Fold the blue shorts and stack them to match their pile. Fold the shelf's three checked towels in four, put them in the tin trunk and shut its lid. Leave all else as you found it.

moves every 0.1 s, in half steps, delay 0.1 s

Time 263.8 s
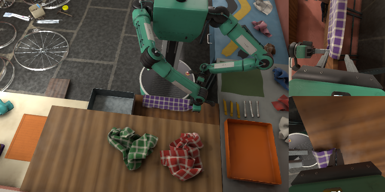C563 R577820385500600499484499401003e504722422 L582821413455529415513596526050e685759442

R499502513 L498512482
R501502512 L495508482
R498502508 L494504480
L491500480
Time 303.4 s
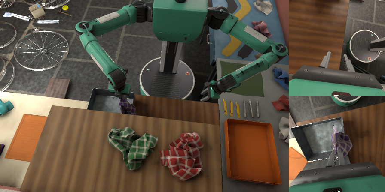C563 R461765382500600500599500484007e412710461 L586787393458591507515500599041e689735437

R498512501
R499502503
hold
hold
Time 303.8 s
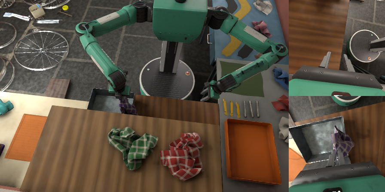C563 R461767382500600500599500484007e412712461 L586787393458591507515500599041e689735437

hold
hold
hold
R501496502
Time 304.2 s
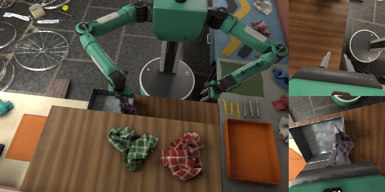C563 R461767382500600500599500484007e412712461 L586787393458591507515500599041e689735437

hold
R501498502
hold
hold
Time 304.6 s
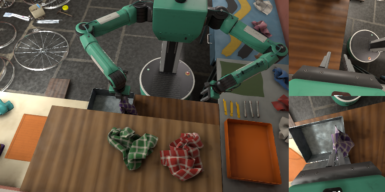C563 R461767382500600500599500484007e412712461 L586787393458591507515500599041e689735437

hold
hold
R491502504
R482508505
R472514509
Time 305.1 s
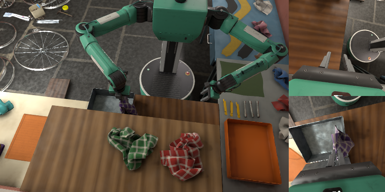C563 R460767382500600500599500484007e412712461 L586787393458591507515500599041e689735437

R466516511
R462518511
R461518510
R462520509
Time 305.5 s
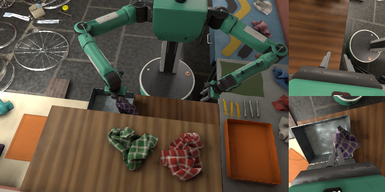C563 R453771384500600500599500484007e408714465 L586787393458591507515500599041e689735437

R463522510
R466526511
R468528510
R467528508
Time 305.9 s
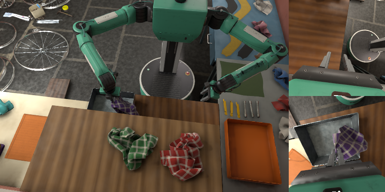C563 R446776386500600500599500484007e405717469 L586787393458591507515500599041e689735437

R468526510
R472524509
R476520507
R482514505e498500504
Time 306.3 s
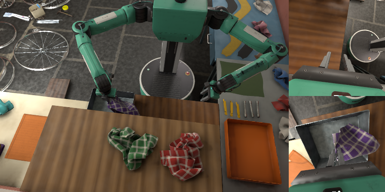C563 R439782387500600500599500484007e403719473 L586787393458591507515500599041e689735437

R487510506
hold
hold
R500498500
